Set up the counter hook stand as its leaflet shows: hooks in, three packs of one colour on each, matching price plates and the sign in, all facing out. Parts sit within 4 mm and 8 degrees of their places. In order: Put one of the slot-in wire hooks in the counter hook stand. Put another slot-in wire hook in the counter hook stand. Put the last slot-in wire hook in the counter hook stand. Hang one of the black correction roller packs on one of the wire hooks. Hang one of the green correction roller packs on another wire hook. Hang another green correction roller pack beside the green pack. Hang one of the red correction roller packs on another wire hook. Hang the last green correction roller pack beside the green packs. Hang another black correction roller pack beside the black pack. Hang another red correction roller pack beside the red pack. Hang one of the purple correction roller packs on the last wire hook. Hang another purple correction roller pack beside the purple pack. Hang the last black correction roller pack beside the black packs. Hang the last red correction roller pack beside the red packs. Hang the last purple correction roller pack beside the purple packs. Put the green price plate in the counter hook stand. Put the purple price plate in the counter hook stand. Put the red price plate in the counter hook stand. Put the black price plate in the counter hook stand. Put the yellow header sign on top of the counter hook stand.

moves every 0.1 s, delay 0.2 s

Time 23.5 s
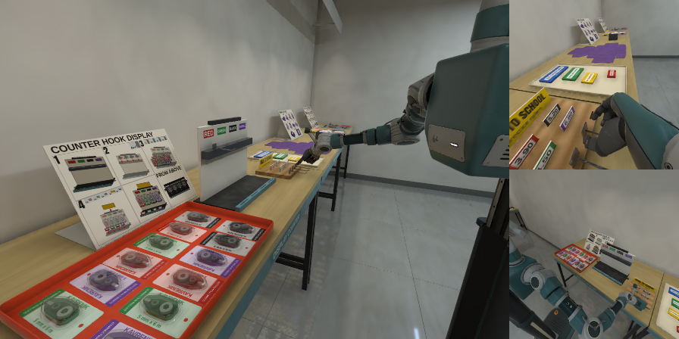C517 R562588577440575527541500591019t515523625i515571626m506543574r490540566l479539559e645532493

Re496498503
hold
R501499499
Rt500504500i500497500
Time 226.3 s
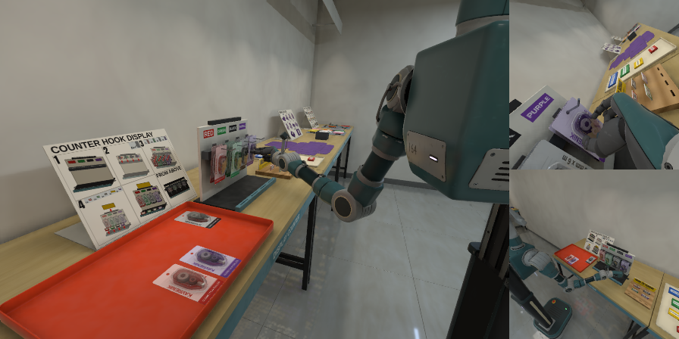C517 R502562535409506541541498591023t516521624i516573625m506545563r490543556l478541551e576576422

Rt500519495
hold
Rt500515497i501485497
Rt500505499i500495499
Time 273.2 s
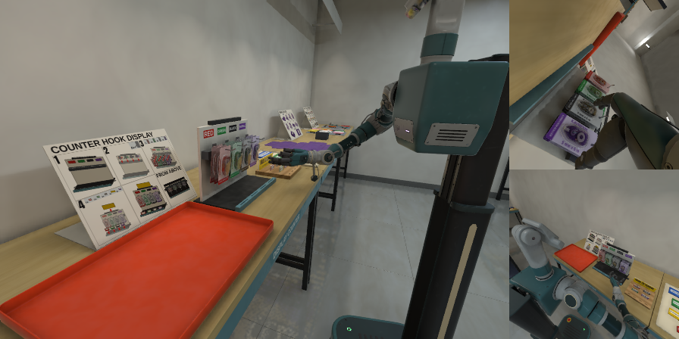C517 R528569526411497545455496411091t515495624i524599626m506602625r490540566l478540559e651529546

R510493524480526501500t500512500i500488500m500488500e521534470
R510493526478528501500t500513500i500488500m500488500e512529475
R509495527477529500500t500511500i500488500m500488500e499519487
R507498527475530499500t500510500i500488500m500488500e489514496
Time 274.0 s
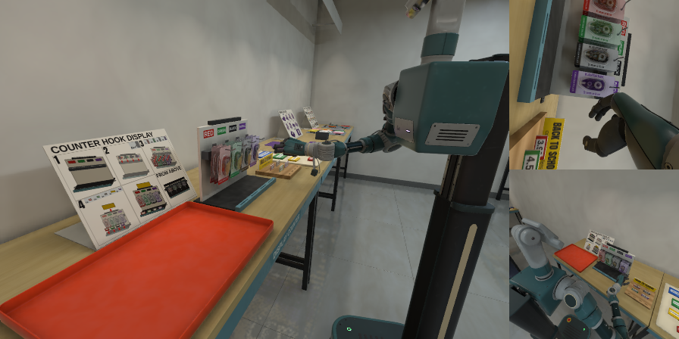C517 R535567548464540585409463479029t515524625i524568625m506570625r490540566l478540559e652548534

R503509525470525493500t501504499i500496499m500498499r500500499
R503509526467520495500t500502500i500499500m500498500r499500500
R504508525464513499500r500500501
R505507523463507502500r500500501
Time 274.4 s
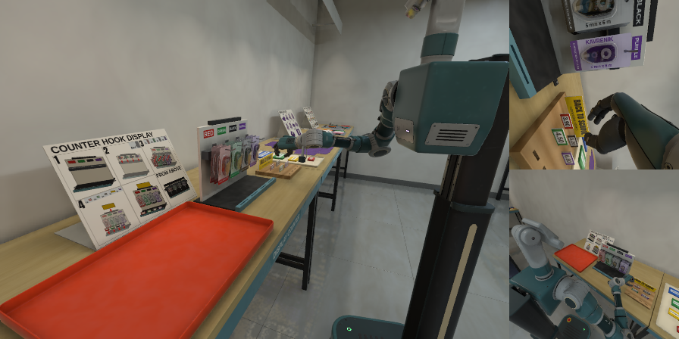C517 R537572558500573568407476526019t515530624i524564625m506565625r490540566l478540559e640552535

R504504519465501506500
R503503515469497508500
R503505510476496508500
R502510506483497507500
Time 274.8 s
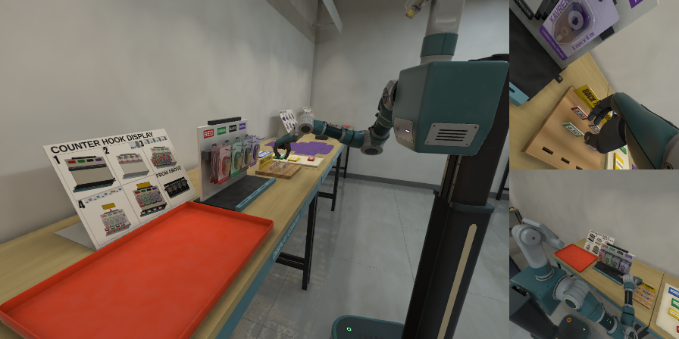C517 R538577566503597524410492542020t515529625i524564626m506564625r490540567l478540559e640549537

R501515502490498505500
R501516500
R501510499
R501504499500500500500
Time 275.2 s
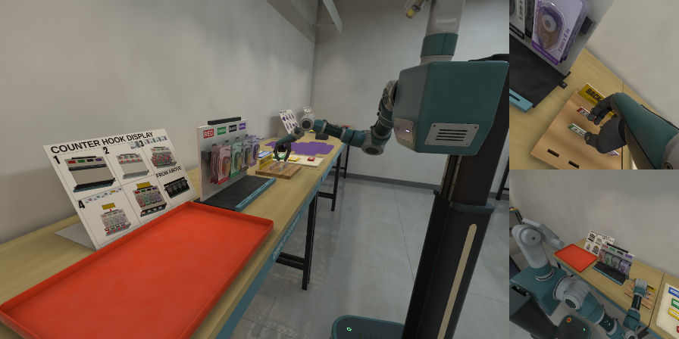C517 R538581568495600502408495540020t515529625i524564626m506564625r490540567l478540559e641551536

hold
hold
hold
R500504499
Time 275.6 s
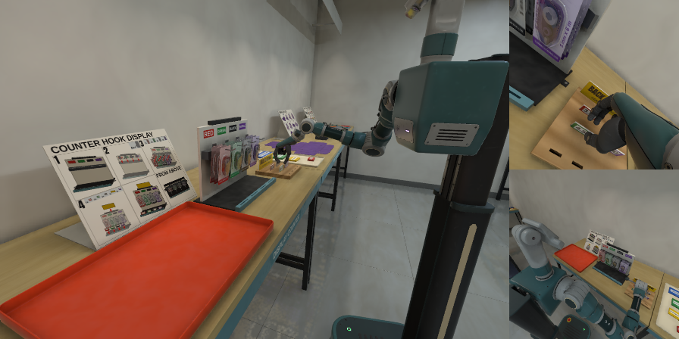C517 R539583569495600502408495540020t515529625i524564626m506564625r490540567l478540559e641551535

R500509499
R501513498
R501513498
R501513499
R500511499
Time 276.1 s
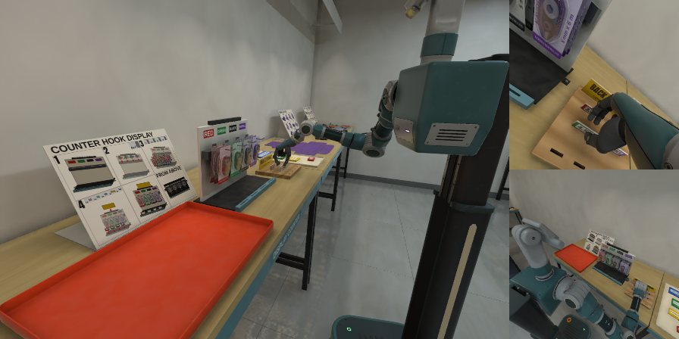C517 R538587569495600502408495540020t515529625i524564626m506564625r490540567l478540559e641552535

R500506499
hold
hold
Rt500504500i500497500m500498500
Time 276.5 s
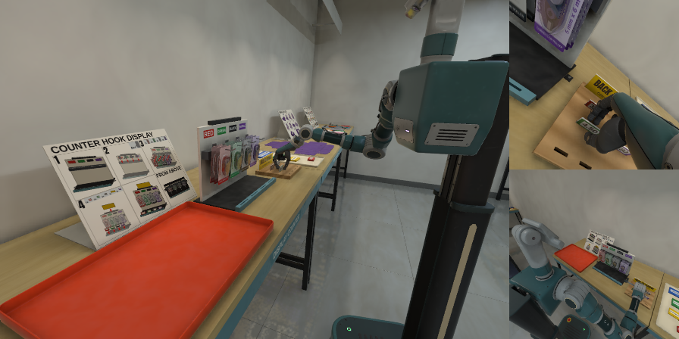C517 R538591568495600502408495540020t515529625i524564626m506564625r490540567l478540559e641554533

Rt500506500i500495500m500495500
Ri500494500
Rt500505500i500494500m500495500
Rt500505500i500494500m500495500
Rt500505500i500494500m500495500
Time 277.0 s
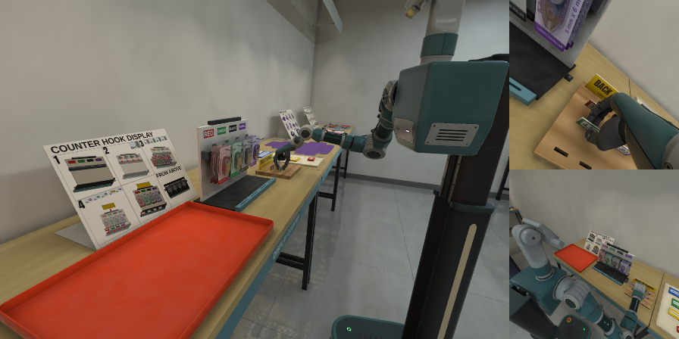C517 R538591568495600502408495540010t515535625i524559626m506560625r490540567l478540559e641554533

Rt500505500i500494500m500495500
R501499499t500502500i500497500m500495500
Rt500505498i499497498m500499499r500500499
Rt501511496i498495497m500498498r500500497l501500498
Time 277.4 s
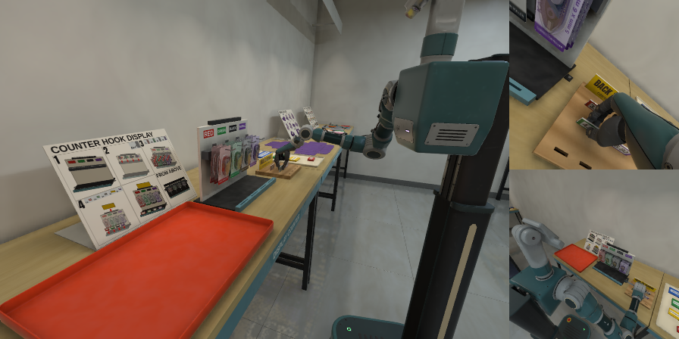C517 R538591568495600502408495540001t515538625i524554626m506555626r490540567l478540559e641554533

Rt502517494i498495497m500497497
Ri499495497r500500497l501500497
Ri499495497r500500497
Rt502514495i499495497r500500497l500500498
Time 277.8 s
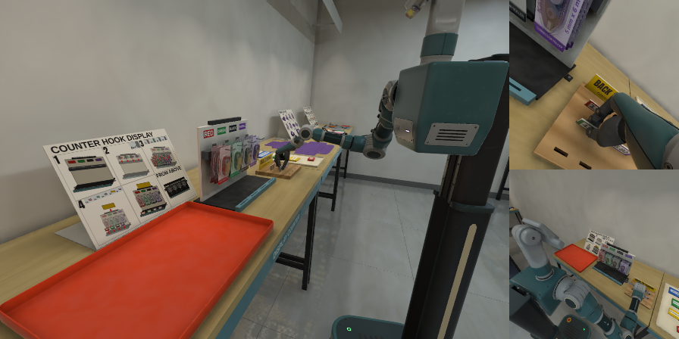C517 R538591568495600502408495540000t515539625i523552626m506553624r490540564l479540558e641554533

Ri498495497r500500497l500500498
hold
Ri499495497r500501497l500501498
R501497499
R501490499i499495497r500501497l500501498
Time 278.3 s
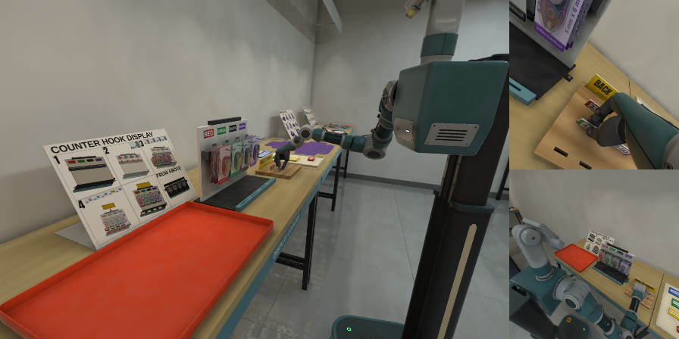C517 R538591568495600502409495540000t515539625i523552626m506553624r490540560l479540554e641554533

R500480498
R500471496502500500500
R498468492504500501500t501515495i499495497r500501499l500501499
R495469482509500502500
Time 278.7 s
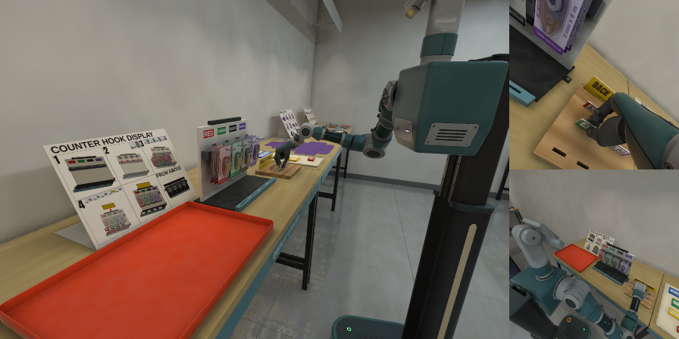C517 R538586568495600502409495540000t515539625i523551626m506553624r490541557l478541552e641552535

R492472470514500504500
R489474456520500506500t503515495i499497498r499502499
R485475447522502509500
R481480442518505515500
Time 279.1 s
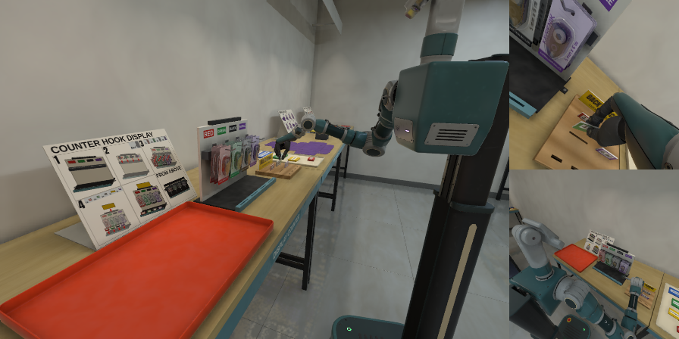C517 R536574560490598517409484539000t514539625i524550626m507554625r490542556l478542551e642553533

R479486442512507521500
R477494442504508524500
R476500442498507524500
R474507441495503516500
